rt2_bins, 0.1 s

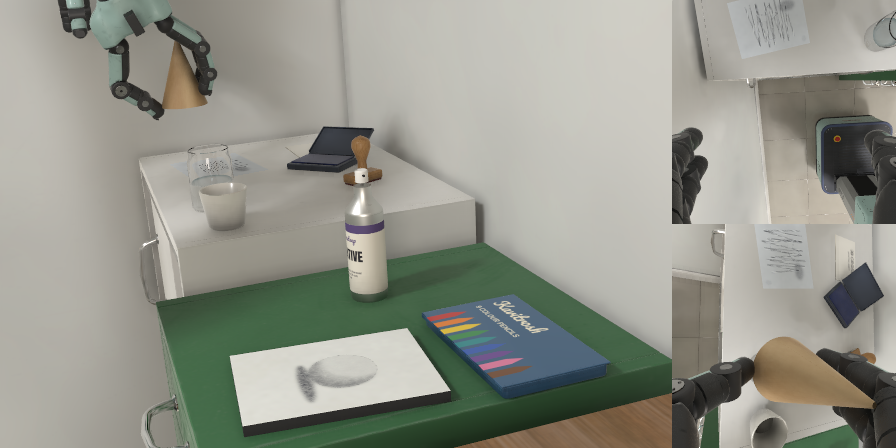R 642 253 979, 40 25 -88, 91 -5 40, 57, tips 0 -40 176, 15 40 178, -15 39 178. L 519 476 1083, 0 0 -100, 0 -100 0, 152, tips 0 92 177, 15 -91 178, -15 -91 178. Camera 505 -1023 1154, 26 92 -30, 95 -30 -7

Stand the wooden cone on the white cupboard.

0 131 143 120 128 128 128 184 128 128 128 128 128 128 128 128 128 128 128 128 128 128 128 0 128 128 128 128 128 128 128 128 128
